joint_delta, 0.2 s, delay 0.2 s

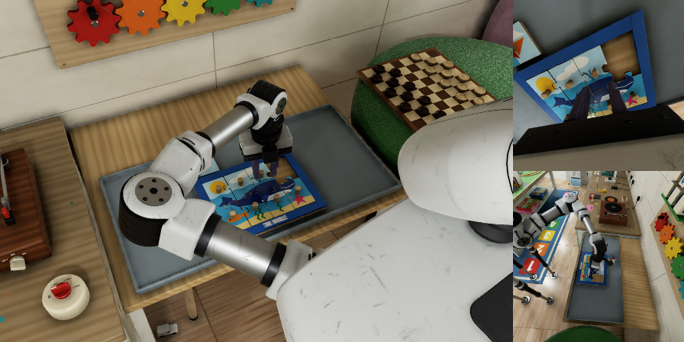R joints -45 103 94 115 79 81 -51, 670 -102 790, -1 -1 -100, -31 -95 1, 32. Torso joints 502. Base. Camera 94 321 1635, 53 -37 -76, -55 -83 2

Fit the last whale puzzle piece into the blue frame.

R489479515349506518695500 B500500500
